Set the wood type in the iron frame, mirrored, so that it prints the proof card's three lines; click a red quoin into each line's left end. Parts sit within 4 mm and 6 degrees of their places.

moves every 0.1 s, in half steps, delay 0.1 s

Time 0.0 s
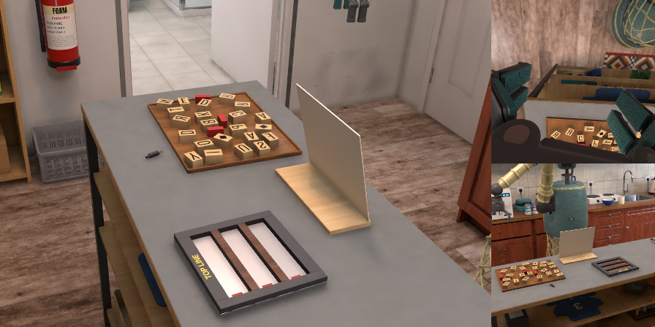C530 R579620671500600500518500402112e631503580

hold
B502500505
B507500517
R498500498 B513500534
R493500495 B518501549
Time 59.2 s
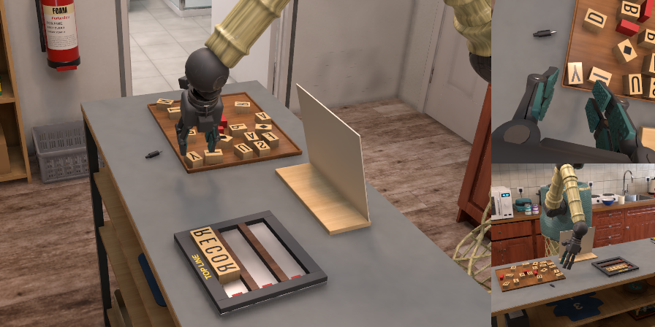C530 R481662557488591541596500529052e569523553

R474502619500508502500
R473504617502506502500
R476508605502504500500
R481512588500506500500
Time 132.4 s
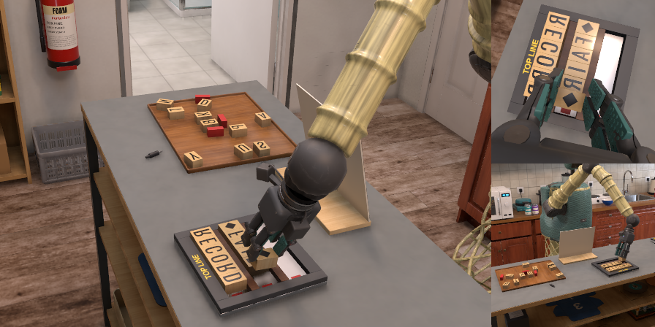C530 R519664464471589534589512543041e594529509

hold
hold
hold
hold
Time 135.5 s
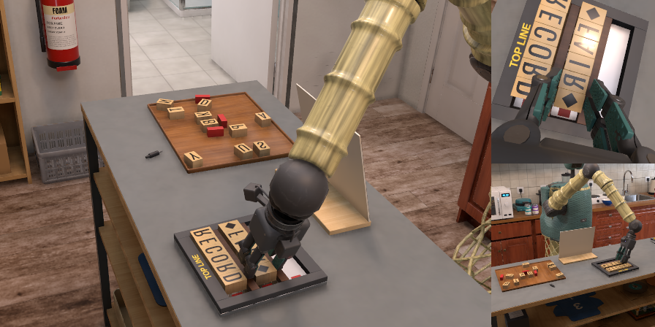C530 R518671464481590539590500544045e584536509

hold
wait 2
R500486500
R500470502
R502462516500506500500
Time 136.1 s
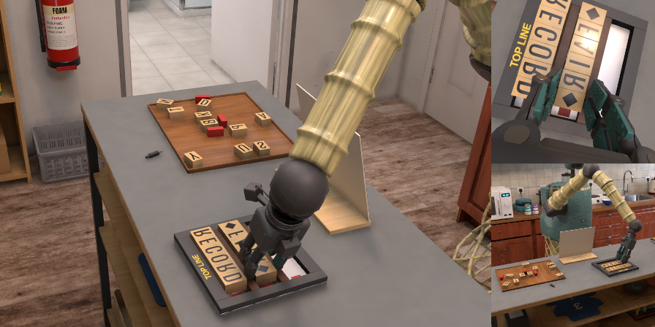C530 R518671464481590539590500544045e585536509

R502462536500514500507
R502470562500524500500
R502482586500534500500
R504490606500542500500
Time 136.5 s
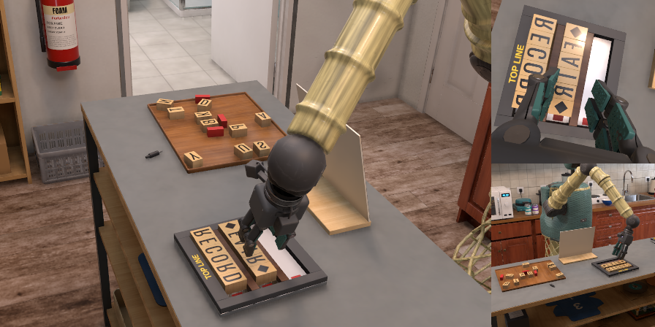C530 R518663471485590540594500535052e586530515

R504496618500546500500
R504498620500546500500
R504500620500546498500
R504500618500548498500
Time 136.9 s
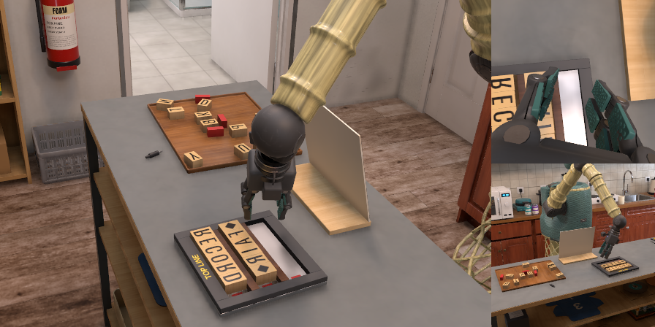C530 R519662496498591542600501503052e585523525

R504500618502548500500
R504498618502548500500
R505498616502548500500
R503500616500546500500
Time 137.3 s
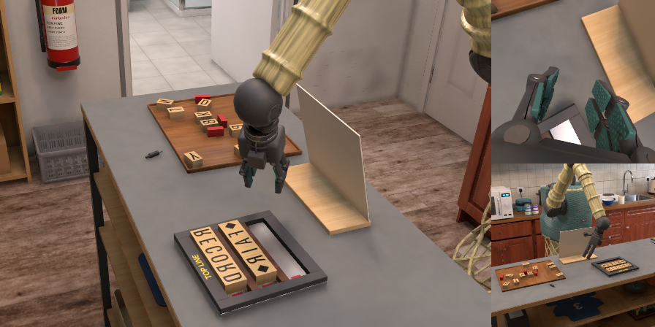C530 R520662522513591540595501467052e581519538

R503500616500546500500
R503498616502546498500
R503498614502546500500
R501502614500546500500
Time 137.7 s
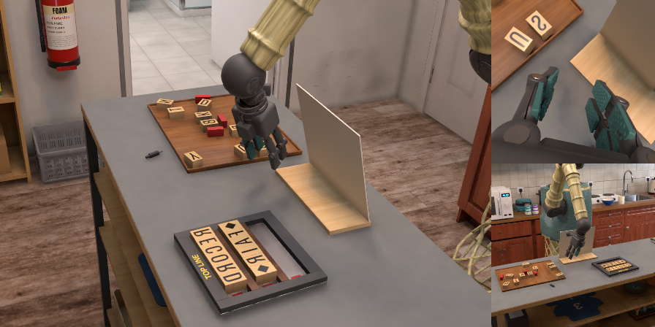C530 R521662547527591533577500437052e577516553

R501504612500546500500
R502510602502542500500
R502514586502536500500
R502514558502526500500
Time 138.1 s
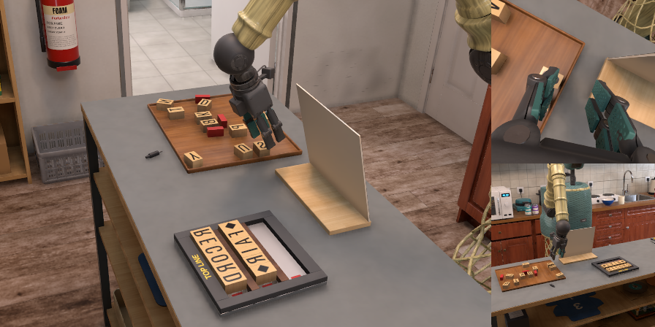C530 R521663572536591521551500414052e573515568

R500512536502514500500
R500508516502506500500
hold
hold
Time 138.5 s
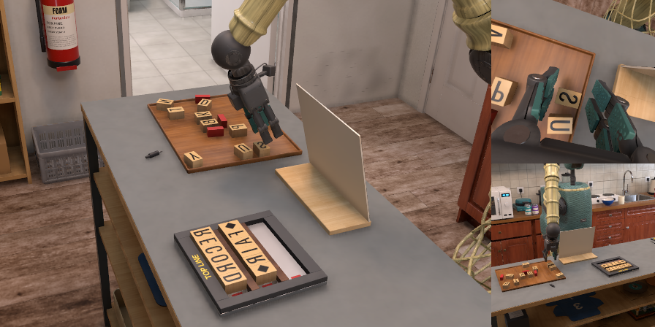C530 R522666581539591517539500408052e571517574

hold
R500510498
R500522498
R502526500
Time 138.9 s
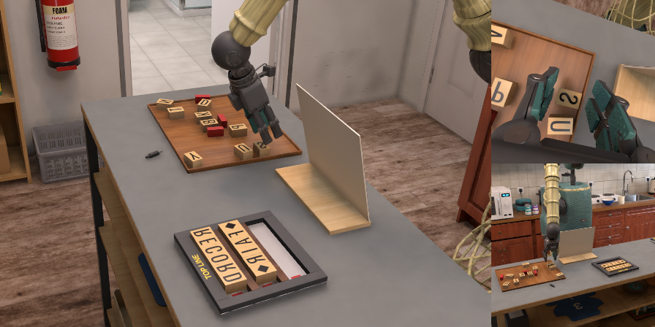C530 R522666581539591517539501408052e570517573

R502522500
R502516500
R500510500
R500506500
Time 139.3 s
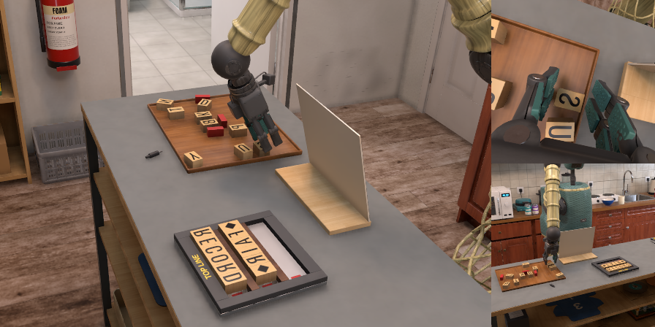C530 R522671581539590517539501408052e567520573

hold
hold
R502498498500500502479
hold
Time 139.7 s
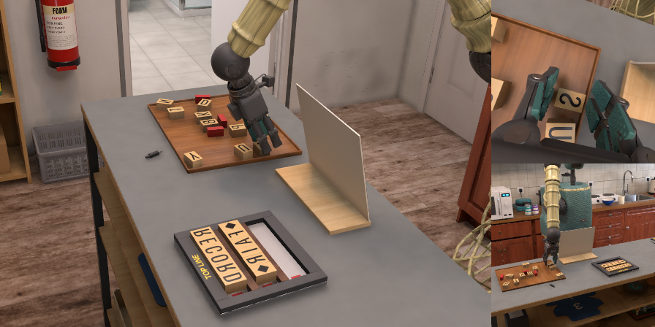C530 R522672581539590517539500408052e567521573

hold
R500500500
hold
hold
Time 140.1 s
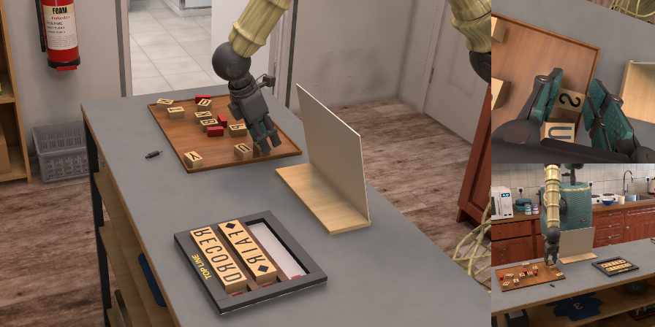C530 R522672581538591517539501408041e567520572

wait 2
R500482500
R500462498500502500500
R498450484498510498500
R496450464498518498500
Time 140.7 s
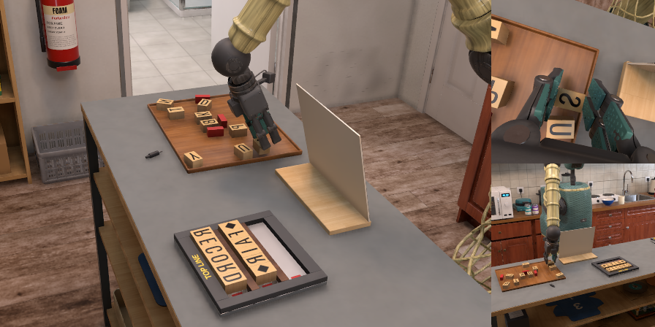C530 R521668581538591517539501408041e569518573

R490460435498532498500
R483474409498546498500
R481488389496558498500
R484496379494564501500
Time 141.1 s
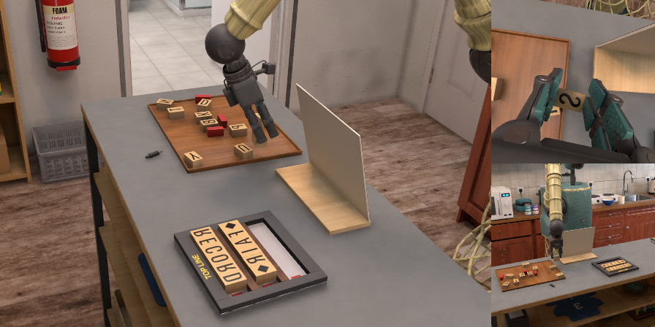C530 R519660568542591506517499401041e572516570

R488500375492566501500
R491500372492566503500
R495500372492566503500
R499500371494568503500
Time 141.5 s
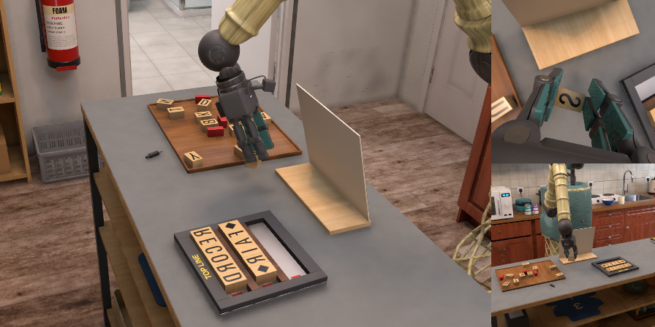C530 R516660541539591483469495405041e573517563

R506502373494568505500
R510504376494566505500
R513508388494560505500
R513512404496552504500
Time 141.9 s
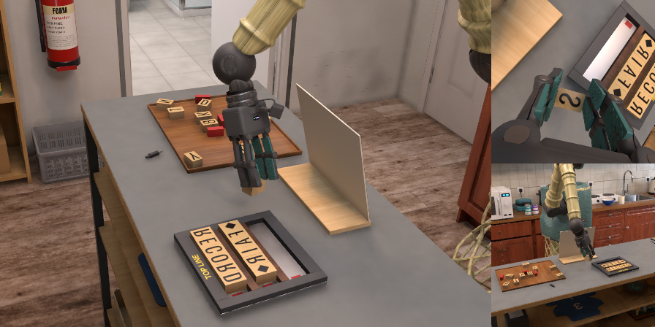C530 R517660514523591464428491431041e578515553

R507514433498536502500
R506514459498522502500
R504510481498512502500
hold
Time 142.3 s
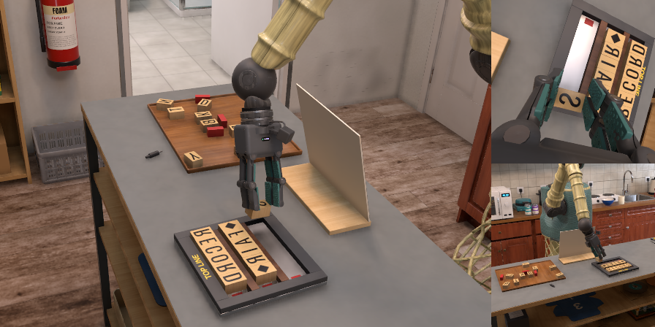C530 R518663498510590458412489454041e581515546

hold
hold
hold
R500504500
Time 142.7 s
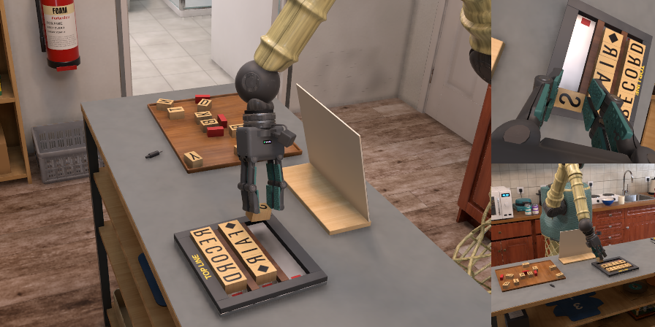C530 R519663497509590458411488456041e581515546

R500510500
R500512498
R500512498
R500510500
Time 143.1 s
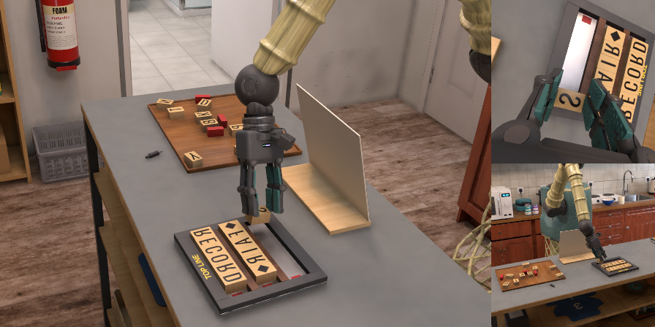C530 R518666497509590458411488456041e580516546

R500510500
R502510500
R502508500
R504504502
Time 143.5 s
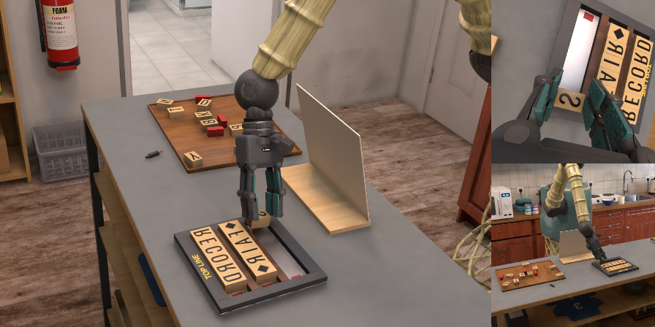C530 R518668497509590458411488456041e578517546

R506502501502500498500
R502504500503500492500
R498508498507500485500
R496510498507500485500
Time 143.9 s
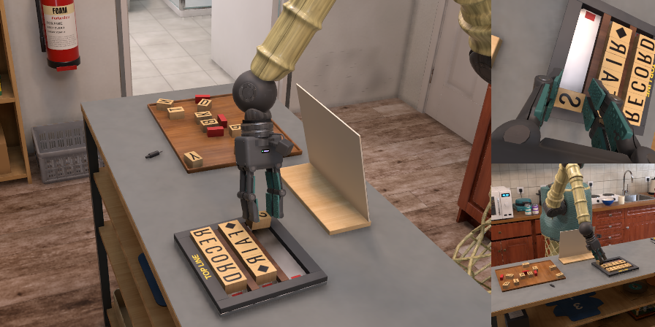C530 R518669497513590459411492456041e578518545

R496510500507500489500e496520464
R496508502503500494500e498514476
R496508504502500498510e493508493
R498504502500500500504e494504503
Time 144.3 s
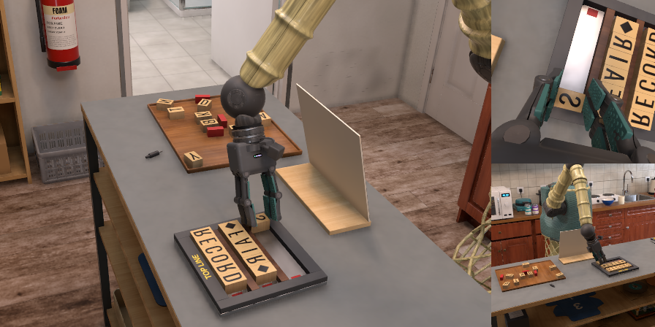C530 R518671498519591463411501455041e577522538

Re500500502
hold
hold
hold
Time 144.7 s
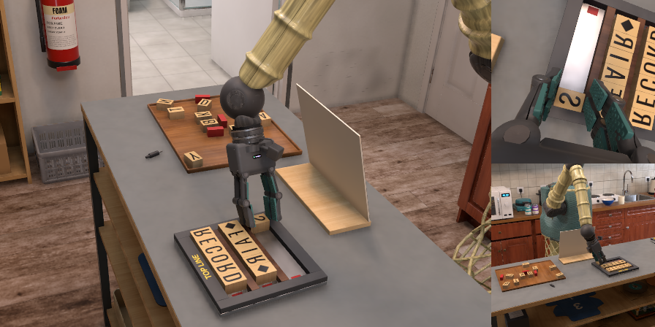C530 R517671498519591463411500455045e576523538

hold
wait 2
R502486500
R500472502500498500500
R499462514500490500500
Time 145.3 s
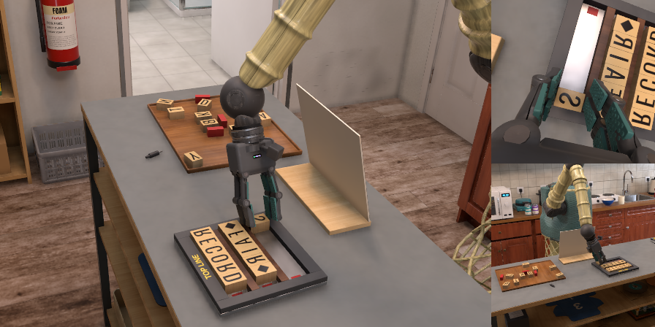C530 R517670498519591463411501455045e577522538

R499462530500480500507
R498470557500462500500
R496482583500446500500
R494492603500436500500
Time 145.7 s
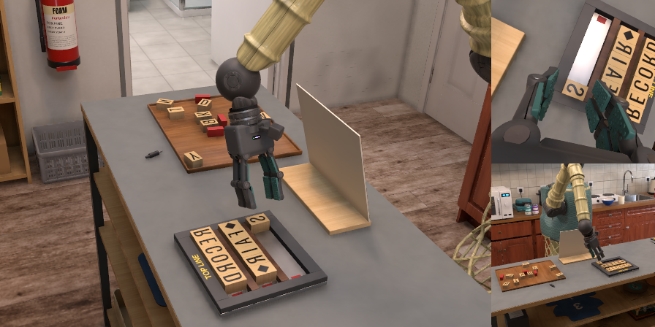C530 R517663505525591466419500441052e579518543

R493496613500428498500e468508547
R491500617500424498500
R492502619502424500500
R490500620502424500500
